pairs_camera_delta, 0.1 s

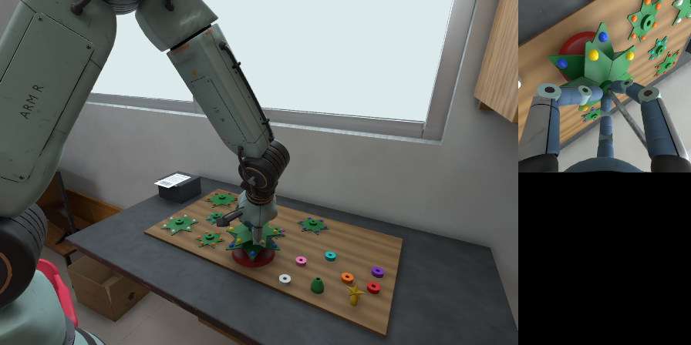R -12 137 702, -9 60 79, -8 -80 60, 14, tips 0 -12 132, 14 11 147, -12 10 145. Base. Camera 482, 0 -93 -36

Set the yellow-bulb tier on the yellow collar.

position x=+1 y=+1 z=+0 rotation rx=+0.0 ry=-1.7 rz=-0.7 grip=-1 thumb thumb_x=+0 thumb_y=+0 thumb_z=+0 index index_x=-1 index_y=-2 index_z=+0 middle middle_x=+1 middle_y=-1 middle_z=+0 | base forward=+0 left=+0 turn_left=+0.0
